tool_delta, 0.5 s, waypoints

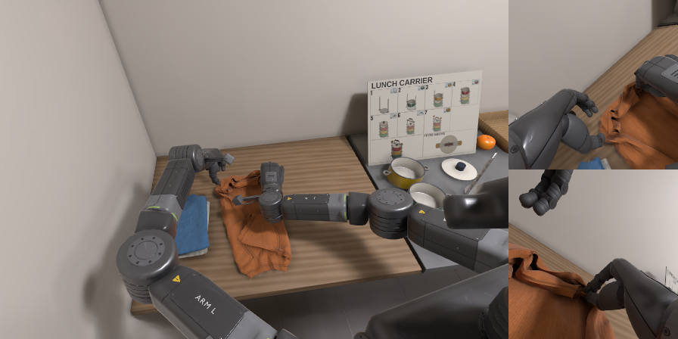R 15 734 726, 2 77 64, 3 -64 77, 0, tips 16 39 125, 25 47 125, 9 51 126, -10 40 62, -21 39 56. L -143 662 668, 11 99 10, -11 11 -99, 40, tips 15 -19 124, 23 -75 125, 7 -74 126, -10 -40 66, -21 -39 60. Base. Camera 764, -3 69 72, 100 4 0

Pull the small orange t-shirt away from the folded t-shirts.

R500518491505504497500t501524490i496490496m496488494r500501496l500501497 L500500500500500500501t500500501i500500500m500500500r500500499l499500499 B500500500
